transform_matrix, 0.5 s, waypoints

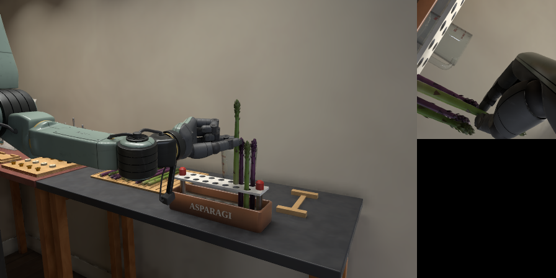R 80 -592 215, 23 -97 -1, 97 22 14, 0, tips 19 42 148, 22 67 150, 8 53 78, -14 51 70. Base. Camera -639 -500 354, 98 -5 -18, -5 -100 0
matrix: 0.133 0.965 0.225 0.080 0.038 0.222 -0.974 -0.592 -0.990 0.138 -0.007 0.215; gripper: 0.000; thumb: 0.019 0.042 0.148; index: 0.022 0.067 0.150; middle: 0.008 0.053 0.078; ring: -0.014 0.051 0.070
base: 0.000 0.000 0.000

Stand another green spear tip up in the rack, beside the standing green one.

matrix: 0.150 0.962 0.226 0.079 0.035 0.224 -0.974 -0.592 -0.988 0.154 0.000 0.175; thumb: 0.020 0.049 0.146; index: 0.023 0.061 0.148; middle: 0.008 0.053 0.079; ring: -0.014 0.051 0.069
